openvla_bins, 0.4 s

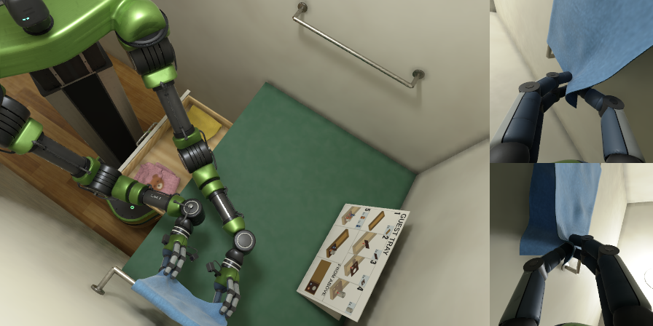R -214 312 943, 4 45 -89, 70 -65 -30, 0, tips 0 -5 146, 12 5 147, -12 4 147. L -60 417 931, -3 50 -86, -69 61 38, 0, tips 0 6 142, 12 -7 145, -12 -6 145. Base. Camera 2170, 9 -33 -94

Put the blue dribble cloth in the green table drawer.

134 118 132 137 143 110 0 128 128 128 128 128 128 128 128 128 137 114 131 134 137 118 0 128 128 128 128 128 128 128 128 128 128 128 128
